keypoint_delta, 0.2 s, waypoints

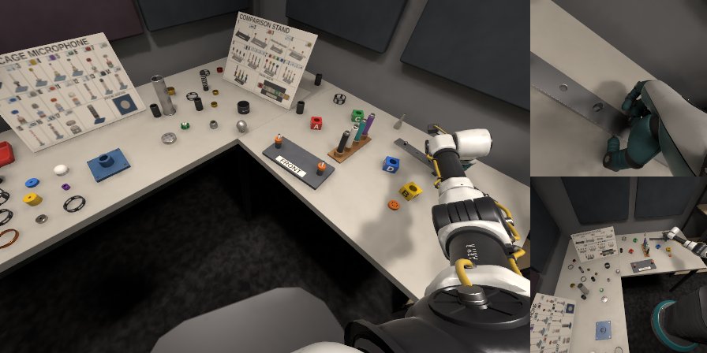R 635 597 506, 0 100 0, 82 1 57, 29, tips 16 16 107, 16 77 108, 6 43 74, -10 40 66, -21 39 60. Base. Head -18 48. Camera 596, 1 79 62, 100 -2 0

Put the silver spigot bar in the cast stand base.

R499505499503500502503499501t499500500i500500500m500501500r500500500l500500500 B500500500 E503500
